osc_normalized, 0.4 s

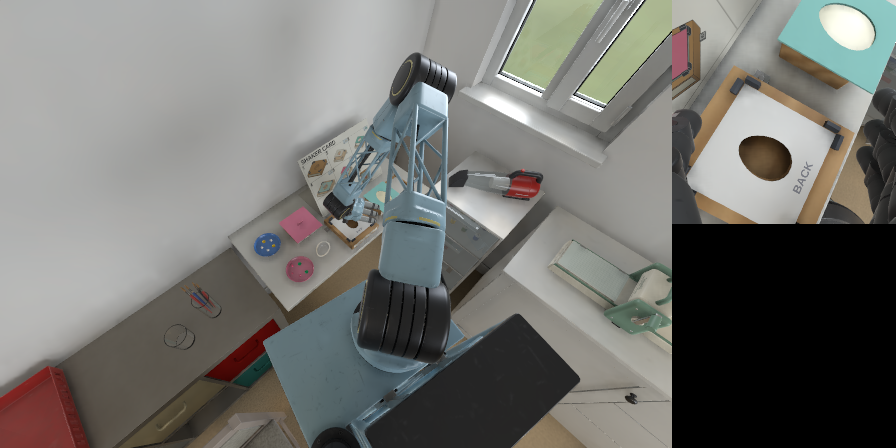R 587 -299 107, 28 -52 -80, -80 -59 11, 149, tips 0 -87 176, 30 85 178, 0 85 178, -30 85 178. Camera 0 166 1133, 46 -28 -84, -52 -85 0

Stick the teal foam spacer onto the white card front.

[0.011, -0.209, 0.103, -0.090, -0.078, 0.419, -0.96, 0.000, 0.000, 0.000, 0.000, 0.000, 0.000, 0.000, 0.000, 0.000, 0.000, 0.000, 0.000]
